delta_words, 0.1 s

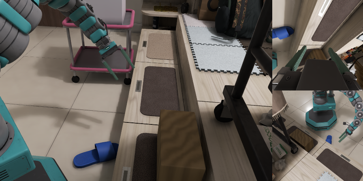R -39 505 839, 59 73 -35, 80 -49 35, 80. Camera 853, 2 59 81, 100 -3 0

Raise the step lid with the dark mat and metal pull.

R left 10 down 28 away 37 tipaway 7 cw 1 tipright 6
